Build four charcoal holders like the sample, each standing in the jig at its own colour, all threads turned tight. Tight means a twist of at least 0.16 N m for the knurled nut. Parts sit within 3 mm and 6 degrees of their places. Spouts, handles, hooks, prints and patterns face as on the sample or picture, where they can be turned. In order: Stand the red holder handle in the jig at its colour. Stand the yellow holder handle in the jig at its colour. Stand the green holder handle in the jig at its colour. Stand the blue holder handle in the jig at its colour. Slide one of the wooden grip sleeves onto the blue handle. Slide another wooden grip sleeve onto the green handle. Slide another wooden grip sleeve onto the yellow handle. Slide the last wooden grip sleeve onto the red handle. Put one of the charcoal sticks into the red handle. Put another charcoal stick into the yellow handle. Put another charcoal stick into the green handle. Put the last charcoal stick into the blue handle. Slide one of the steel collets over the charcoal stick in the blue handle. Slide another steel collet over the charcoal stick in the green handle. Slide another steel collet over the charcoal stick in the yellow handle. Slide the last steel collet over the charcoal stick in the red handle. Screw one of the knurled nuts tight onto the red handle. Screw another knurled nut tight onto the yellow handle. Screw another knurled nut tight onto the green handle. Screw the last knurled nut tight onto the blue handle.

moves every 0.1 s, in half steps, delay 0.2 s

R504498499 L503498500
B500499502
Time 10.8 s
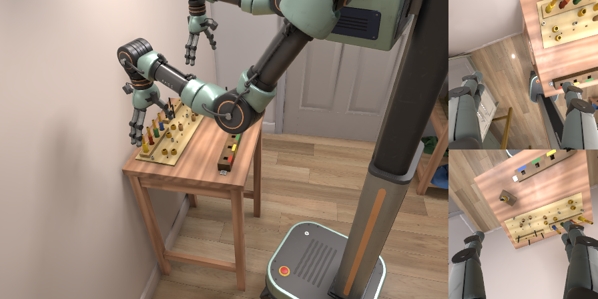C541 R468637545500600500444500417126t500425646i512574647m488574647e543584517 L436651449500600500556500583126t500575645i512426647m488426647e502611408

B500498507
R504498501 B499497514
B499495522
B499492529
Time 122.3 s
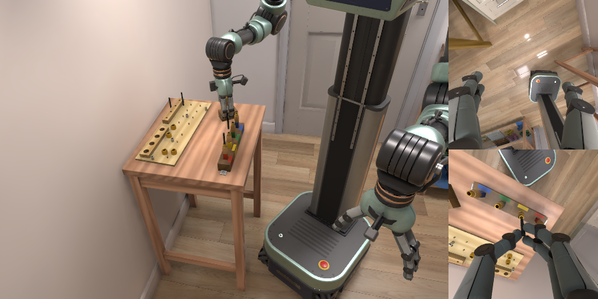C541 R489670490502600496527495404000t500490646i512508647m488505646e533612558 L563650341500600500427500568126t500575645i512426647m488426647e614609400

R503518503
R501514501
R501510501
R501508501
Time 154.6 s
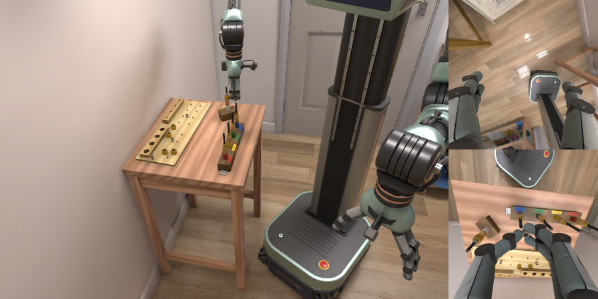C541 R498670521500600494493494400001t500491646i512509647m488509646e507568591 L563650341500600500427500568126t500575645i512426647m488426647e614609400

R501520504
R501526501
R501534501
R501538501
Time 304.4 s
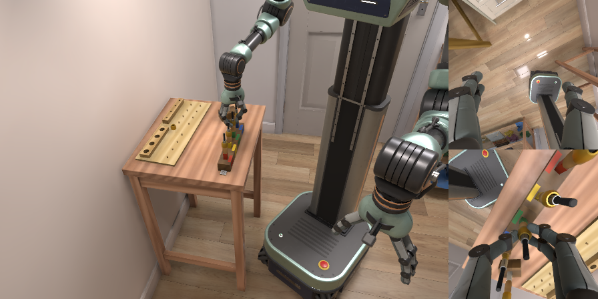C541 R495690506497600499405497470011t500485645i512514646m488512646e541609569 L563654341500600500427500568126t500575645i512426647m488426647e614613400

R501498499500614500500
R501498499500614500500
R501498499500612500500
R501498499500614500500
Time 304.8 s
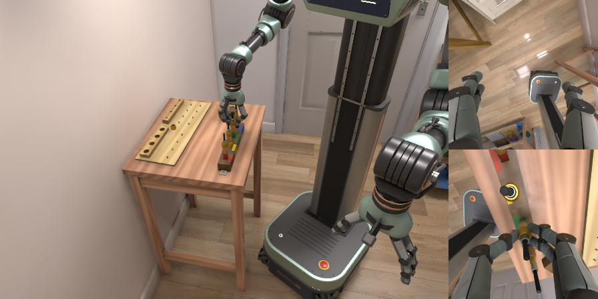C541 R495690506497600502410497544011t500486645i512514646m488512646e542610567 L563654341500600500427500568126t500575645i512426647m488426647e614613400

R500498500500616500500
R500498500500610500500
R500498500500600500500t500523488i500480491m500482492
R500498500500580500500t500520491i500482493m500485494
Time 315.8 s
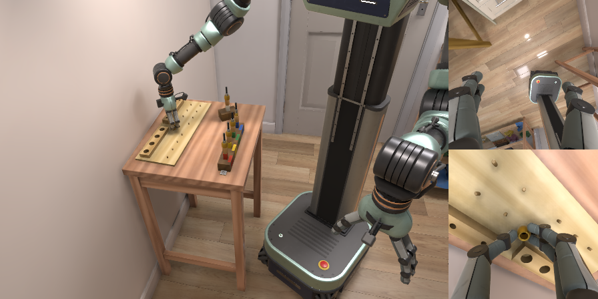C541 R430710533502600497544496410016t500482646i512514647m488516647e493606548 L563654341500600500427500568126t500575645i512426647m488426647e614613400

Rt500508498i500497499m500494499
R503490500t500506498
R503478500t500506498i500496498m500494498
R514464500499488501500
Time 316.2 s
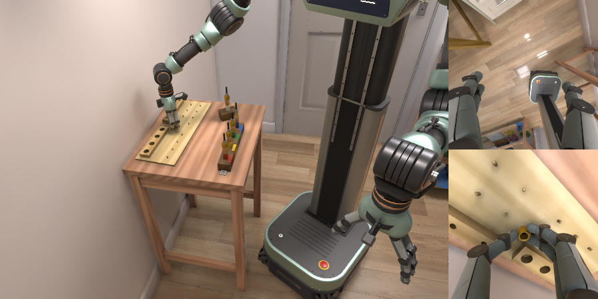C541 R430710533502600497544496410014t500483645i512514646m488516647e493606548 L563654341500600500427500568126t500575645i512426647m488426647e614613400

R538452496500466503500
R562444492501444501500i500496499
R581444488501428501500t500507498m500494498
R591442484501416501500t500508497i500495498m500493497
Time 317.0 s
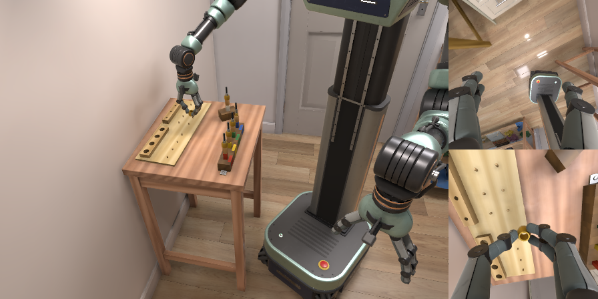C541 R454690529501600500595499468013t500484645i512513646m488515646e503593576 L564654341500600500427500568126t500575645i512426647m488426647e614613400

R599450484500408497500
R602450484500406497500
R599452484500408497500
R594458484500414497500
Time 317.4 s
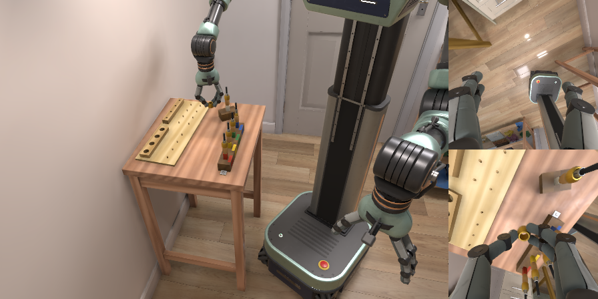C541 R475679525501600501593499537013t500484645i512513646m488515646e500577585 L563654341500600500427500568126t500575645i512426647m488426647e614613400

R581468488503426497500
R559482492501444499500
R540494495500464497500
R523502497500480497500
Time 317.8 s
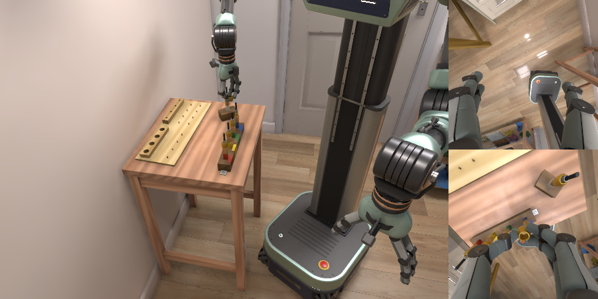C541 R494671522501600503555497583013t500484645i512513646m488515646e502572588 L563654341500600500427500568126t500575645i512426647m488426647e614613400

R509506497
hold
hold
hold
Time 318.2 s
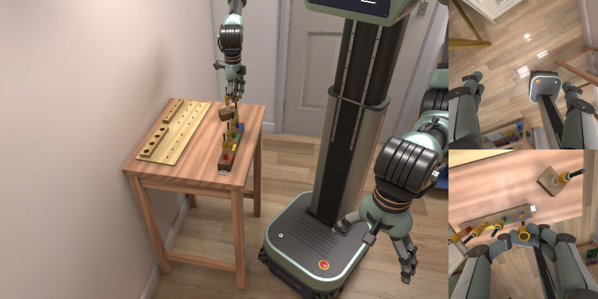C541 R498672521502600503544496590013t500484645i512513646m488515646e511578590 L564654341500600500427500568126t500575645i512426647m488426647e614613400

R503500503
hold
R501506501500510500500
R500520503500530500500
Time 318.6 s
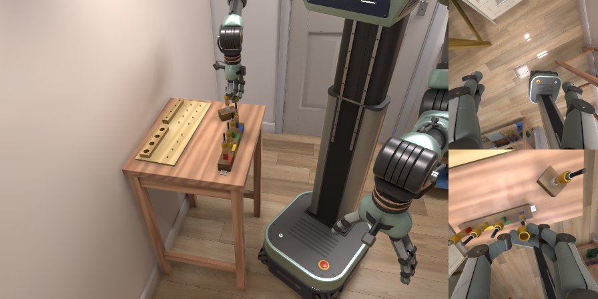C541 R498672521502600503544496590013t500484645i512513646m488515646e511579590 L563654341500600500427500568126t500575645i512426647m488426647e614613400

R500532503499536499500
R501538501499526499500
R501536501500514500500
R503526500
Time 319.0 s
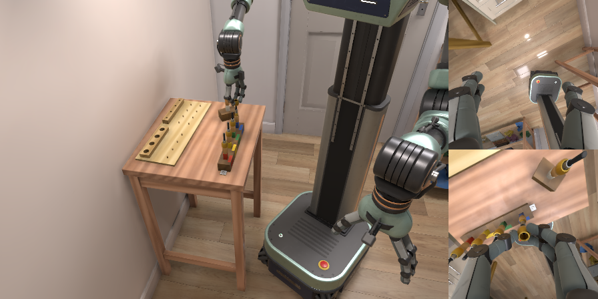C541 R497677522504600502560496580013t500484645i512513646m488515646e517583589 L563654341500600500427500568126t500575645i512426647m488426647e614613400

R503524500
R503528500
R501530501
R501524501
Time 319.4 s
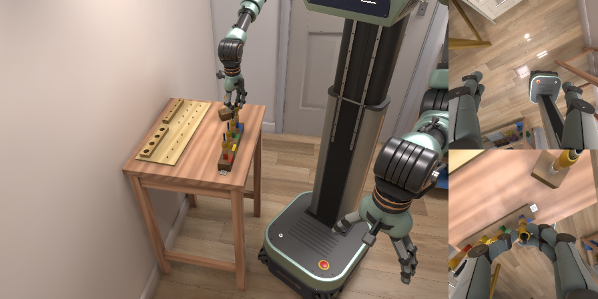C541 R498684522504600502563496577013t500484645i512513646m488515646e526591586 L563654341500600500427500568126t500575645i512426647m488426647e614613400

R501516501
hold
hold
hold
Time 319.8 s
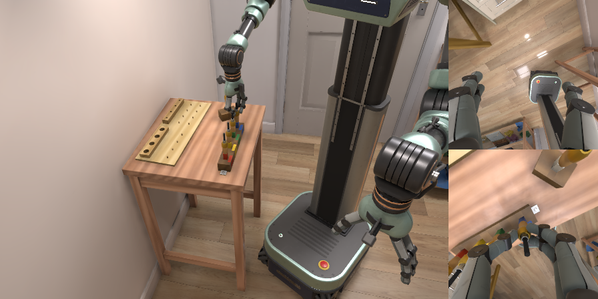C541 R498688522504600502563496578013t500484645i512513646m488515646e531596583 L564654341500600500427500568126t500575645i512426647m488426647e614613400

R501502501500530500500
R500502503500562500500t500515494i500489496m500487496
R501502504501588501500t500525487i500482492m500480491
R503502503501602501500t500529484i500478490m500476489
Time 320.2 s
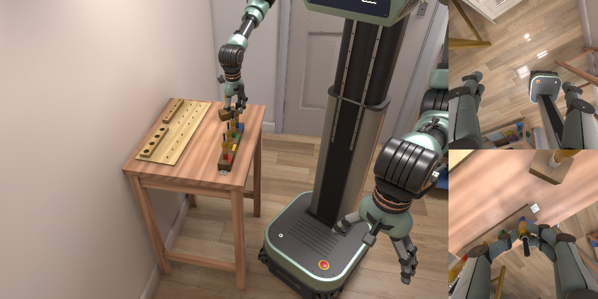C541 R498688521504600502574496567013t500484645i512513646m488515646e531596583 L564654341500600500427500568126t500575645i512426647m488426647e614613400

R503500503500610500500
R503500503500612500500t500527485
R503500503500610500500
R503500503500610500500
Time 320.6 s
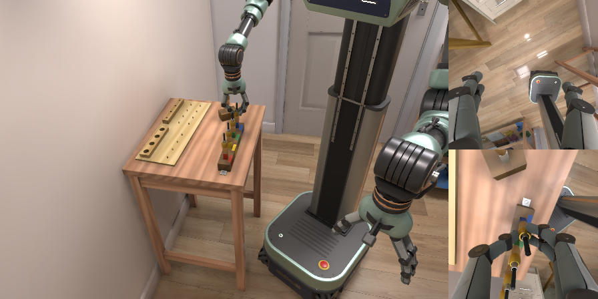C541 R498688522504600500600496499010t500486644i512512645m488514646e529594584 L564654341500600500427500568126t500575645i512426647m488426647e614613400

R503500503500610500500
R503500503500610500500
R503500503500610500500
R504500501500612500500
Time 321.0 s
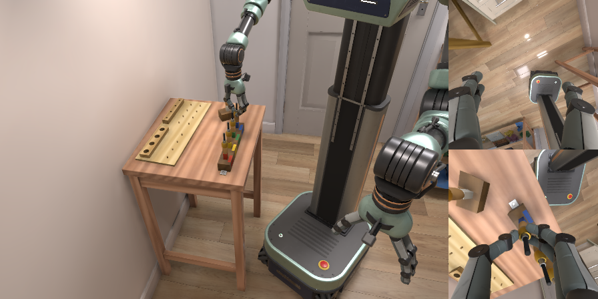C541 R498688522503600497574496433010t500486644i512512645m488514646e529592585 L563654341500600500427500568126t500575645i512426647m488426647e614613400

R503500500500612500500
R503500500500612500500
R503502500500612500500
R503502500500610500500
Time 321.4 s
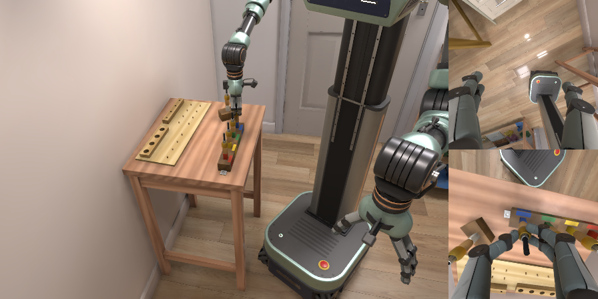C541 R498689522500600497502497400010t500486644i512512645m488514646e530592586 L563654341500600500427500568126t500575645i512426647m488426647e614613400

R503500500500608500500
R503500500500612500500
R500502500500610500500
R500502500500612500500
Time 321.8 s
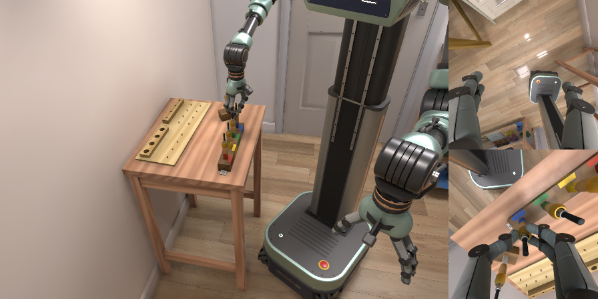C541 R498689522497600498422497438010t500486644i512512646m488514646e533593585 L564654341500600500427500568126t500575645i512426647m488426647e614613400

R500500500499612501500
R501500501499614501500
R501502501500610500500
R500502500500610500500
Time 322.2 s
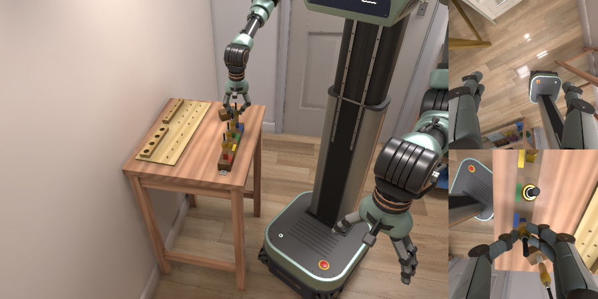C541 R498689521496600501401496516010t500486644i512512646m488514646e535595584 L564654341500600500427500568126t500575645i512426647m488426647e614613400

R499500501500612500500
R499500501500612500500
R499502501500612500500
R500502503500608500500
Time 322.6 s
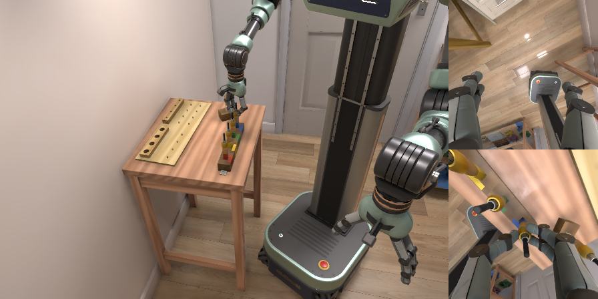C541 R498689521498600503445496583010t500486644i512512646m488514646e535597582 L564654341500600500427500568126t500575645i512426647m488426647e614613400

R500500503500594500500
R500502503500576500500
R500502503500546500500
hold
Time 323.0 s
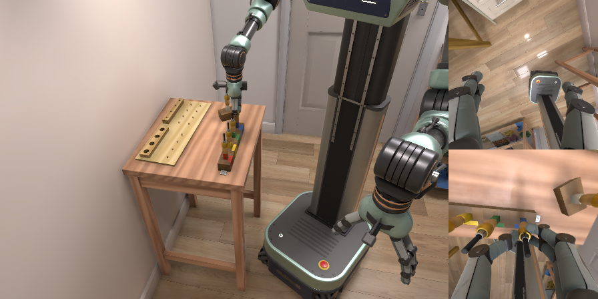C541 R498689521501600504514496599010t500486644i512512646m488514646e534597582 L563654341500600500427500568126t500575645i512426647m488426647e614613400

hold
hold
R503500503499496501500t500514494i500488496m500488496
R503500503499490501500t500500499i500499500m500499500
R501502501500482500500t500499500i500501500m500501500
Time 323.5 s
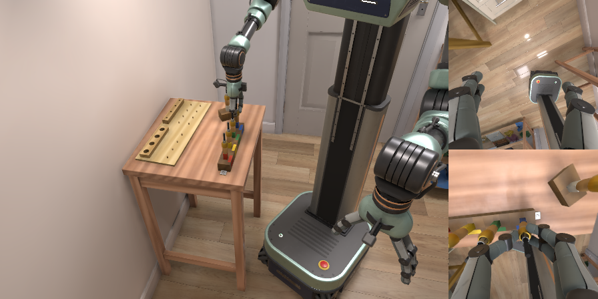C541 R498689521501600504527496596010t500486644i512512646m488514646e533597582 L564654341500600500427500568126t500575645i512426647m488426647e614613400

R501502501500472500500t500498500i500503500m500503500
R503500503500452500500t500498500i500504500m500504500
R503500503499432499500m500503500
R503500503499410499500t500498500
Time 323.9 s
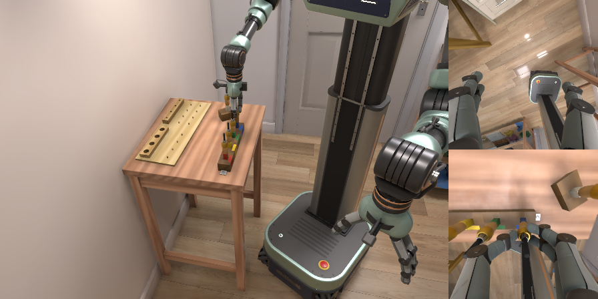C541 R498689521500600504515496599015t500483644i512514646m488516646e534597582 L564654341500600500427500568126t500575645i512426647m488426647e614613400

R504498504500394500500t500499500
R506498503500384500500
R504498501499382501500i500502500m500501500
R501498501499384501500
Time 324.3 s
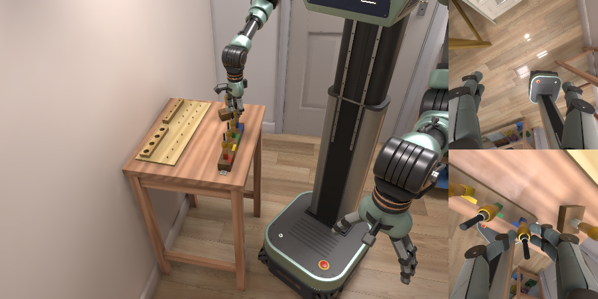C541 R498689522499600503454497588020t500481645i512517646m488519646e535597583 L563654341500600500427500568126t500575645i512426647m488426647e614613400

R500498503500384500500t500499500i500502500m500501500
R500498503500382500500t500498501m500501500
R500498503500384500500
R500498503500386500500i500501500
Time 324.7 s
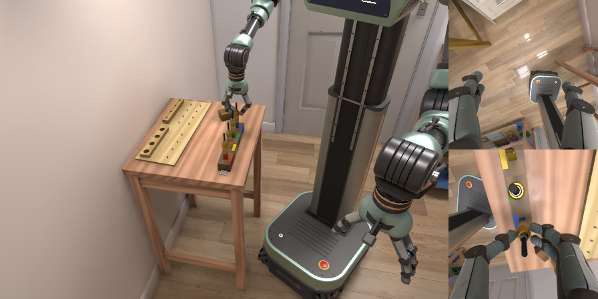C541 R498689522497600501403497522022t500480645i512519646m488519646e535595584 L564654341500600500427500568126t500575645i512426647m488426647e614613400

R501498501500386500500
R501500501500384500500
R499500501499386501500
R499498501499384501500
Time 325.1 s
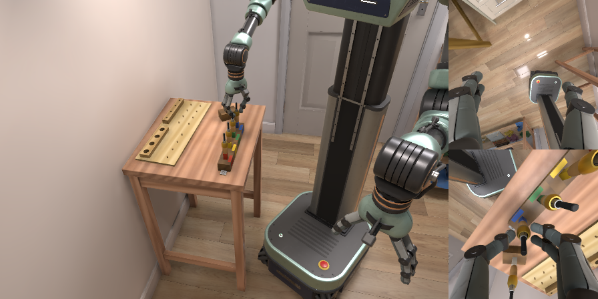C541 R498689522497600498420497440024t500479645i512520646m488520646e533593585 L563654341500600500427500568126t500575645i512426647m488426647e614613400

R500498500500382500500
R500500500500386500500
R500500500500388500500
R500498500500390500500
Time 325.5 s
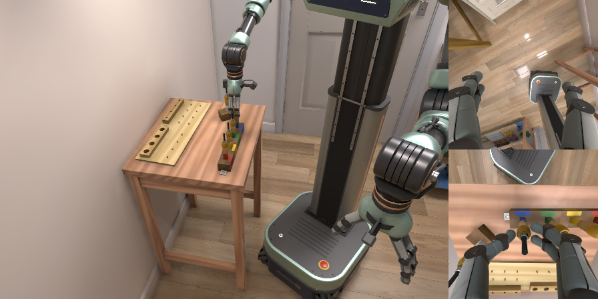C541 R498689522500600496494496400024t500479645i512520646m488520646e530592586 L563654341500600500427500568126t500575645i512426647m488426647e614613400

R501498499500390500500
R501498499500390500500
R501498499500392500500
R501498499499390501500
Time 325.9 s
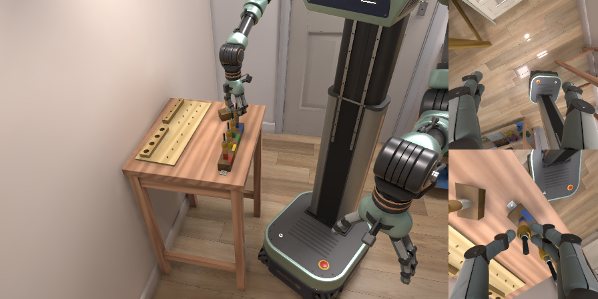C541 R498689522503600497570496429024t500479645i512520646m488520646e529593585 L563654341500600500427500568126t500575645i512426647m488426647e614613400

R503500500499390501500
R503498500500388500500
R503498500501386501500
R504498499500394500500
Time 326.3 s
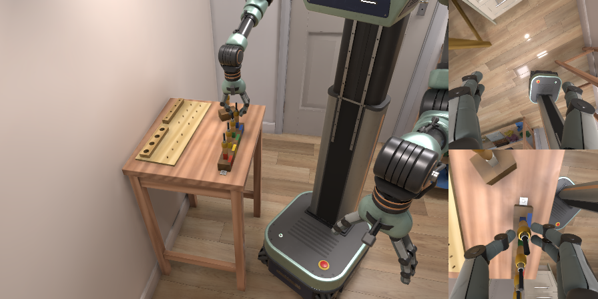C541 R498689522504600499600496491024t500479645i512520646m488520646e530594584 L563654341500600500427500568126t500575645i512426647m488426647e614613400

R504500499500410500500
R501498501500440500500
R501498501499474501500
hold
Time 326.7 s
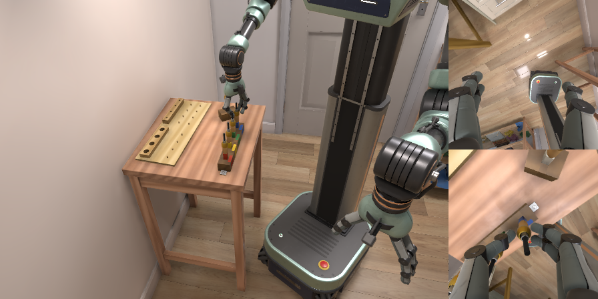C541 R498689521503600503571496570024t500479645i512520646m488520646e532597582 L563654341500600500427500568126t500575645i512426647m488426647e614613400

hold
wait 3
R503500503
hold
R501500501
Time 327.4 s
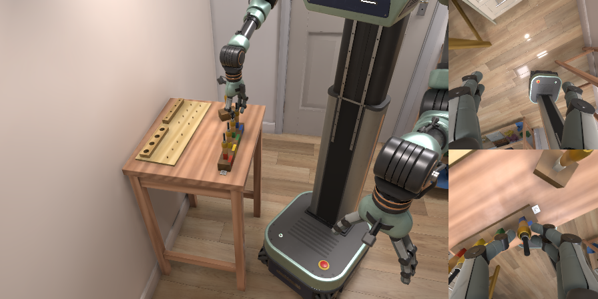C541 R498689521502600502562497578024t500479645i512520646m488520646e532596582 L563654341500600500427500568126t500575645i512426647m488426647e614613400

hold
hold
R501500501500506500500t500505500i500496500m500496500
R500500500500514500500
R500500500500524500500t500505500m500496500
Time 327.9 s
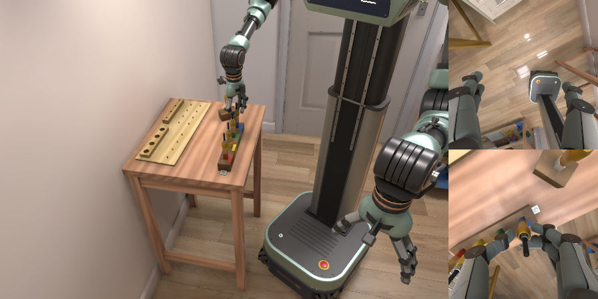C541 R498689521502600503562497578024t500479645i512520646m488520646e533597582 L563654341500600500427500568126t500575645i512426647m488426647e614613400

R501498501500536500500t500505500i500496500m500495500
R501498501500554500500t500500499i500501500
R500500503500572500500t500501500i500501500m500499500
R500500503500592500500t500513495i500492497m500492497
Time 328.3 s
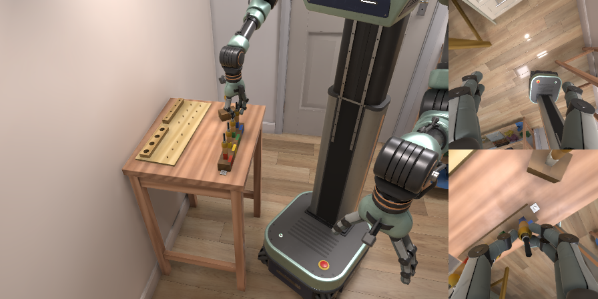C541 R498689521503600502575496566016t500483646i512517646m488516647e532596582 L563654341500600500427500568126t500575645i512426647m488426647e614613400

R500498503500606500500t500524489i500483493m500485493
R500498503500614500500i500483493m500484493
R500498503500614500500t500521489i500482493m500483493
R501498504500612500500t500523487i500480491m500481491
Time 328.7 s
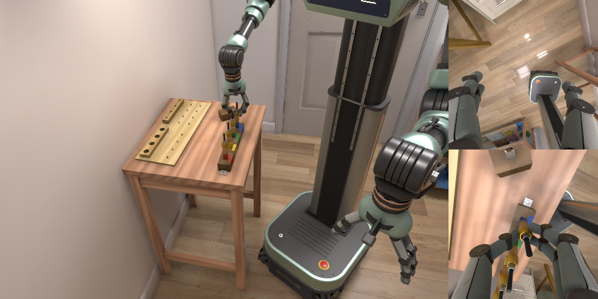C541 R498689522503600500600497507012t500486645i512516646m488514646e530595583 L563654341500600500427500568126t500575645i512426647m488426647e614613400

R503498503500614500500t500526485i500477490m500479490
R503498503500616500500t500523487i500480491m500482491
R503498503500616500500t500526485i500478490m500479490
R504498501500614500500i500477490m500478490
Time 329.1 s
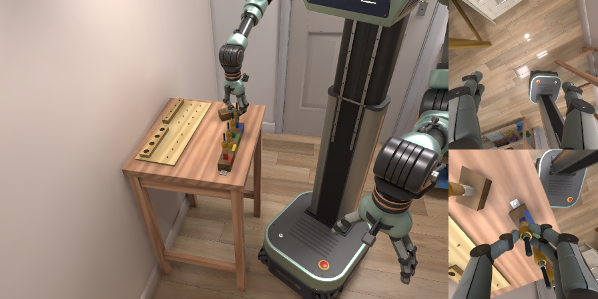C541 R497689522502600498571497429010t500487644i512516646m488513646e529593585 L563654341500600500427500568126t500575645i512426647m488426647e614613400

R504498501500616500500
R504498501500614500500
R504498501500616500500t500524487i500479491m500481491
R504498501500614500500t500527485i500477490m500479490
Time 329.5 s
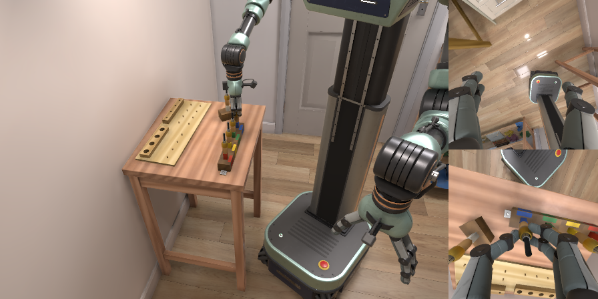C541 R498689522500600497493497400010t500487644i512516646m488513646e531592586 L563654341500600500427500568126t500575645i512426647m488426647e614613400

R504498501500616500500t500524487i500479491m500481491
R506498500500616500500t500527485i500477490m500478490
R504498499500612500500
R501500499500612500500
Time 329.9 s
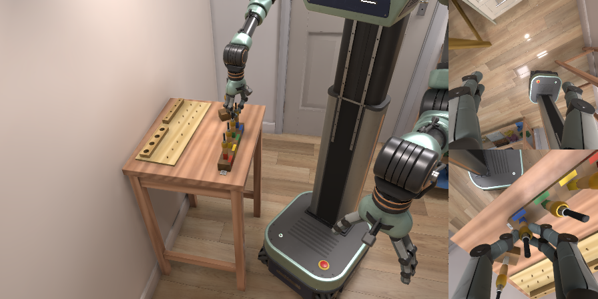C541 R498689522497600498420497441010t500487644i512516646m488513646e533593585 L563654341500600500427500568126t500575645i512426647m488426647e614613400

R501500499500616500500t500524487i500479491m500481491
R501498499500616500500t500527485i500477490m500478490
R501498499500614500500
R501498499500614500500
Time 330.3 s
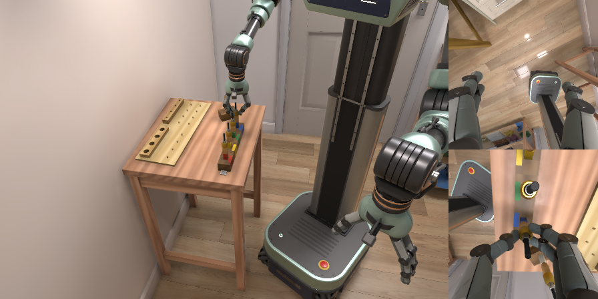C541 R499690522497600501402497521010t500487644i512516646m488513646e536595584 L563654341500600500427500568126t500575645i512426647m488426647e614613400

R501498499500616500500
R501498499500614500500
R500500500500612500500
R500500500500596500500
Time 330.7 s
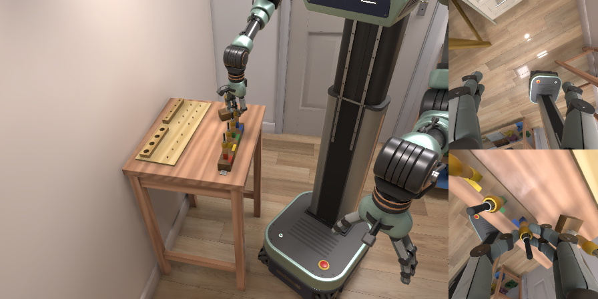C541 R499689522498600503451497587010t500487644i512516646m488513646e536597582 L563654341500600500427500568126t500575645i512426647m488426647e614613400

R500498500500576500500
R500498500500544500500t500524486i500478490m500480490
Rt500519491i500483493m500485493
R501498501500502500500t500518491
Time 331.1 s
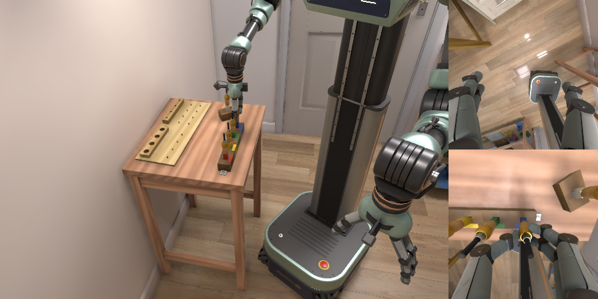C541 R498690521501600503521496598010t500487644i512516646m488513646e535598581 L563654341500600500427500568126t500575645i512426647m488426647e614613400

hold
Rt500514493i500487495m500488495
R501498501500496500500t500505498i500496499m500496499
R501498501500490500500t500499500i500501500m500501500
R501498501500482500500t500499500i500502500m500502500
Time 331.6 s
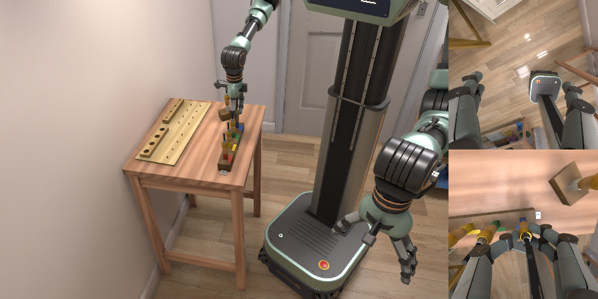C541 R498690521501600504528496596011t500486645i512516646m488513646e534598581 L563654341500600500427500568126t500575645i512426647m488426647e614613400

R503498500500472500500t500498500i500503500m500503500
R504498501500454500500t500497500i500503500m500504500
R503498503500434500500i500503500
R503498503500412500500i500501500
